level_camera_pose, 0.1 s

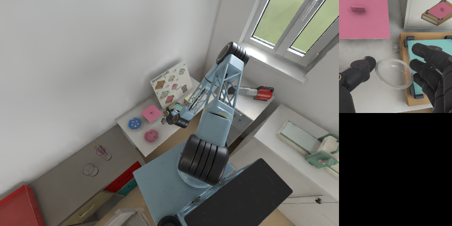R -9 1032 636, -31 75 59, 81 -11 57, 60, tips 0 -47 176, 30 36 178, 0 36 178, -30 46 179. Camera 1133, 0 84 54, 100 0 0
R498758409469575559581489557060t500500500i500500500m500500500r500500500

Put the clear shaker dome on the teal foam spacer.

R500758412483577562588483544057t500503501r500496500
